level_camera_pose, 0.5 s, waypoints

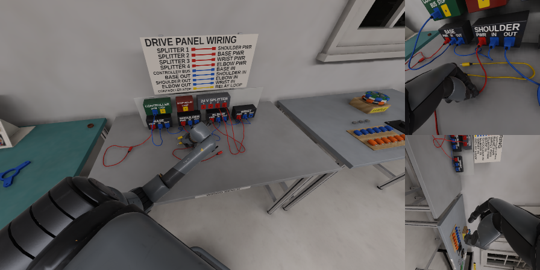R 577 315 130, 68 63 37, -33 -19 93, 17, tips 16 23 123, 26 69 125, 6 44 75, -13 40 67. L -48 582 521, 24 96 17, 86 -12 -49, 0, tips 12 -48 122, 23 -47 124, 6 -46 63, -14 -43 56. Base. Head 30 44. Camera 598, 0 69 72, 100 0 0
R644579283568563537467481593017t500500500i500500500m500500500r500500500 L488645380524596517586488451000t500500500i500500500m500500500r500500500 B500500500 E500500

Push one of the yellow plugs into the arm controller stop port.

L488645380524596517586487451000t505501500i500500499m500501505r500501506 E499500
